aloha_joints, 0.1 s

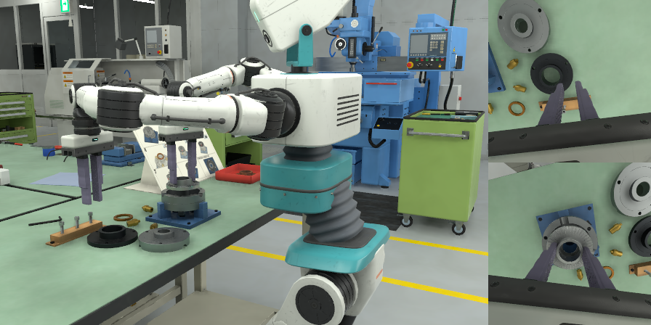R joints 107 3 -104 86 -71 79 -81, 423 50 925, 0 0 -100, 35 94 0, 53. L joints 101 60 -98 94 -84 91 -146, 481 351 928, 0 0 -100, -1 100 0, 25. Torso joints 323. Base. Camera -457 1191 1256, 49 -85 -20, -86 -50 0
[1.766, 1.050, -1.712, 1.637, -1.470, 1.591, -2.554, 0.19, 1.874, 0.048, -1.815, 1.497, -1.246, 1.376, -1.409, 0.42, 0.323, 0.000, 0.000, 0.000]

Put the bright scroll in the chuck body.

[1.766, 1.051, -1.712, 1.638, -1.470, 1.591, -2.553, 0.19, 1.865, 0.047, -1.821, 1.499, -1.255, 1.368, -1.407, 0.34, 0.323, 0.000, 0.000, 0.000]
